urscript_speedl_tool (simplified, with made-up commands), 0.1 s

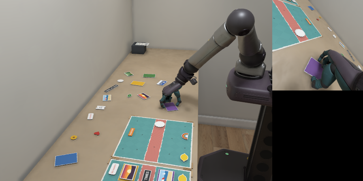R 170 649 1112, 4 100 1, -98 4 -19, 38, tips 15 10 118, 15 84 119, 6 43 74, -10 40 66, -21 39 59. Base. Camera 1439, -1 45 90, 100 2 0

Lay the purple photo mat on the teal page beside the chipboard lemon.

speedl(in_tool([-0.003, 0.001, 0.009, 0.00, 0.00, 0.00]), a=5)
rq_move(161)
set_thumb([-0.001, 0.002, 0.040])
set_index([-0.001, 0.018, 0.063])
set_middle([0.000, 0.000, 0.000])
set_ring([0.000, 0.000, 0.000])
set_little([0.000, 0.000, 0.000])
set_base([0.000, 0.000, 0.00])
